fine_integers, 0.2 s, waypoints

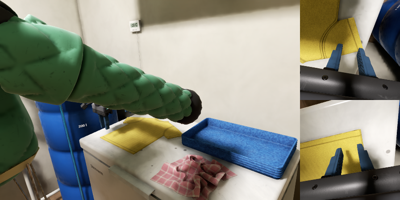R 560 236 70, 0 -1 -100, 0 100 -1, 31. L 784 312 65, -1 0 -100, 0 100 0, 32. Base. Camera 54 -635 504, 66 68 -31, 69 -72 -10
56029,23605,7022,-46,-31382,98,3097,78392,31151,6458,18,-31356,21,3197,0,0,0

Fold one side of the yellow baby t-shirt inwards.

56137,24382,4155,-29,-31401,-37,3097,78586,31473,4076,39,-31395,3,3197,3,3,3
